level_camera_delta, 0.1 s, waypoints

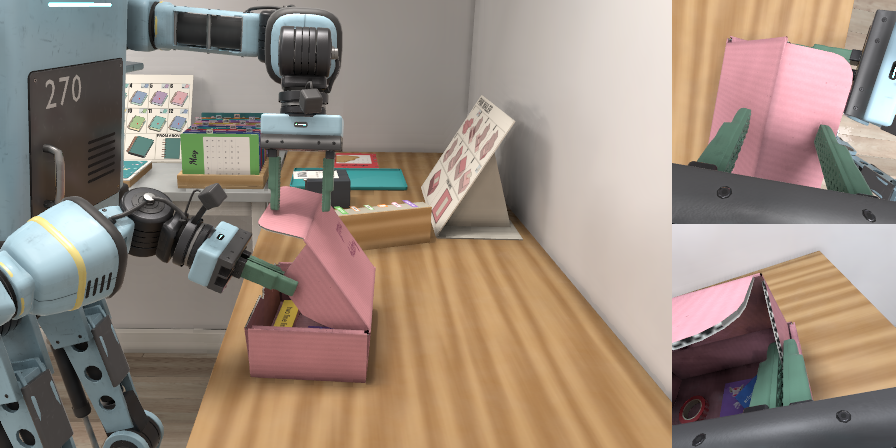R -61 357 828, 92 38 -9, -11 2 -99, 2. L -47 266 907, -2 97 -25, -100 -1 7, 61. Base. Camera 494, 0 31 95, 100 -1 0

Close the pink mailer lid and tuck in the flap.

R501500500501500500498 L499500500500499500501 B500500500
